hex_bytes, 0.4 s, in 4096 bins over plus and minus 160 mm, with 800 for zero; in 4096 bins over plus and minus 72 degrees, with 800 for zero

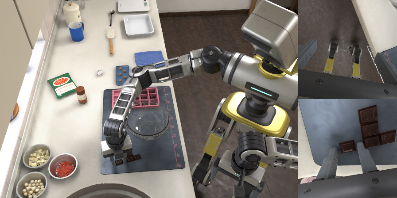R -120 984 581, 0 100 0, 96 0 29, 37. L 250 783 375, 0 100 0, -83 0 56, 110. Base. Camera 1011, 0 73 68, 100 0 0

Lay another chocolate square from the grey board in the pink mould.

8028028718037F37FFC13800800800800800800000800800800
